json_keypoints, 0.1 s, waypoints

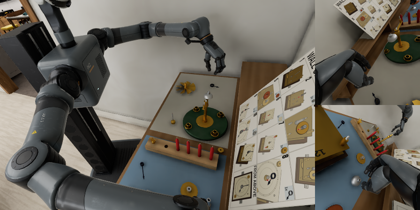R 505 -564 66, 24 -4 -97, 17 99 0, 24, tips 17 26 123, 25 66 124, 6 66 124, -13 40 65. L 683 60 164, 0 -1 -100, -64 76 -1, 26, tips 17 -25 124, 25 -68 124, 6 -68 124, -13 -40 66. Base. Camera 475 -691 629, -11 74 -66, 99 2 -14
{"right": {"points": [476.1, -559.0, 181.8, 501.7, -585.8, 65.6, 509.0, -542.9, 65.5], "thumb": [16.9, 25.9, 122.9], "index": [25.2, 65.8, 123.7], "middle": [5.6, 66.1, 123.8], "ring": [-13.1, 40.1, 65.3]}, "left": {"points": [682.2, 61.6, 284.4, 667.8, 77.7, 164.1, 697.3, 42.7, 164.6], "thumb": [16.5, -25.3, 123.5], "index": [25.4, -67.5, 124.2], "middle": [5.6, -67.8, 124.5], "ring": [-13.1, -39.9, 66.2]}, "base": [0.0, 0.0, 0.000]}

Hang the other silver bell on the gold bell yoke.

{"right": {"points": [477.5, -560.1, 179.2, 502.2, -588.7, 63.0, 510.2, -543.0, 62.7], "thumb": [16.9, 24.6, 123.5], "index": [25.3, 68.9, 124.1], "middle": [5.6, 68.0, 124.5], "ring": [-13.1, 40.7, 66.5]}, "left": {"points": [681.7, 60.4, 284.9, 667.2, 75.7, 164.6, 696.7, 41.3, 165.2], "thumb": [16.5, -24.4, 123.5], "index": [25.4, -67.0, 124.3], "middle": [5.6, -67.5, 124.5], "ring": [-13.2, -39.9, 66.3]}, "base": [0.1, 0.0, -0.001]}
